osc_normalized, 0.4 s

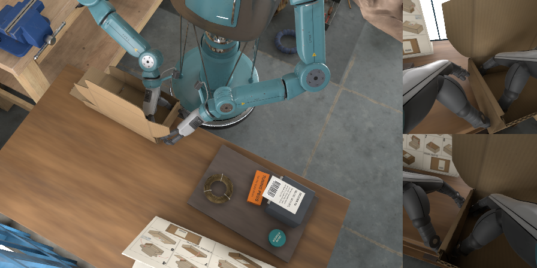R 501 14 30, 3 52 -85, 99 -11 -2, 88, tips 13 -4 125, 22 99 126, 4 98 125. L 503 46 38, -2 -66 -75, -100 0 3, 96, tips 14 12 122, 21 -106 124, 4 -106 125. Base. Camera 952 346 1252, -35 -15 -92, -46 89 3

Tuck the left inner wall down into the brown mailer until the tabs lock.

[0.003, 0.007, 0.014, 0.000, 0.000, 0.000, -0.80, 0.013, -0.006, -0.002, -0.004, -0.008, 0.000, 0.000, 0.000, 0.000, 0.000, 0.000, 0.000, 0.000, 0.000, 0.000, -0.82, 0.007, 0.000, 0.001, -0.002, 0.031, 0.009, 0.000, 0.000, 0.000, 0.000, 0.000, 0.000]
